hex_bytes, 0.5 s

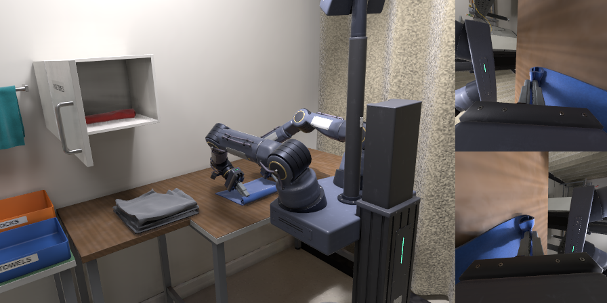R 224 629 1565, 50 55 -67, 33 -84 -43, 4. L 46 628 1428, 52 55 -66, -33 84 43, 5. Base. Camera 665, -2 28 96, 100 6 0

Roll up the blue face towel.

7FF71F7A996680780AD2B7FA8DE7A269B7F9800F2E800800800
